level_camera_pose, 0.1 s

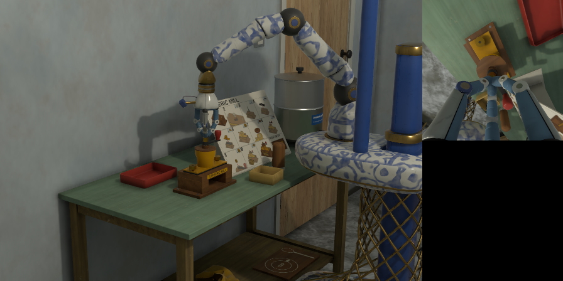R -19 545 2131, -2 100 0, 9 0 100, 0, tips 0 -8 147, 6 2 145, -7 3 147. Base. Camera 750, 0 26 97, 100 0 0
R495636783498600500509500600000t500500500i500500500m500500500 B500500500

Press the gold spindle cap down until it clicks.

R495641783500600500508500600000t500508497i492496497m509496495
